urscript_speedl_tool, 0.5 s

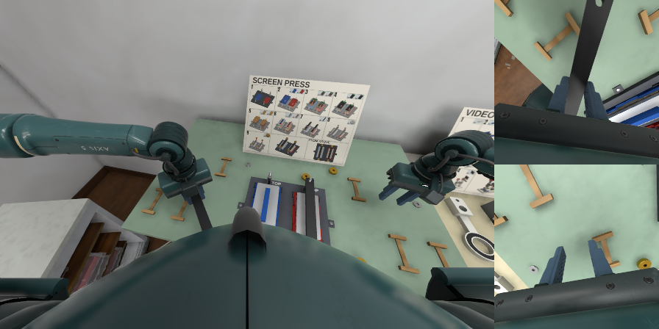R 432 441 238, 0 100 0, -93 0 36, 37. L -147 420 230, 0 100 -1, 89 1 47, 25. Base. Head 0 50. Camera 523, 0 77 64, 100 0 0

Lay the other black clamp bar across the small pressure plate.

speedl(in_tool([-0.103, -0.191, 0.044, 0.00, 0.00, 0.15]), a=5) # right
rq_move(168) # right
speedl(in_tool([-0.098, 0.212, -0.029, 0.00, 0.00, 0.80]), a=5) # left
rq_move(209) # left
set_base([0.000, 0.000, 0.000])
set_head([0.00, 0.00])
